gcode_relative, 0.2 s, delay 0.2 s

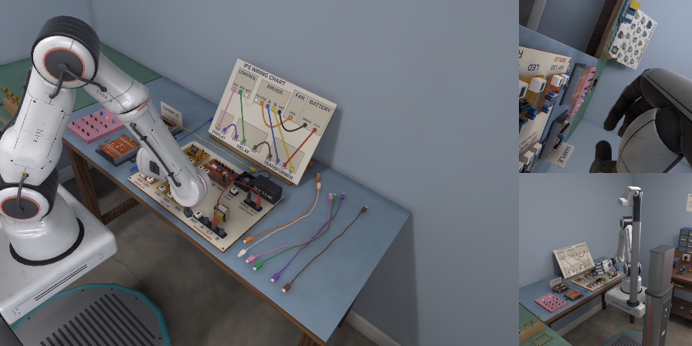R 465 27 956, 77 56 -29, -59 81 -1, 7, tips 24 46 155, 25 87 156, 9 62 105, -14 57 94, -30 55 84. Base. Camera -102 -731 1719, 62 42 -66, 63 -77 11

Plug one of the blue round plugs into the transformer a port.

M100 (base) 5.9 14.9 0.0
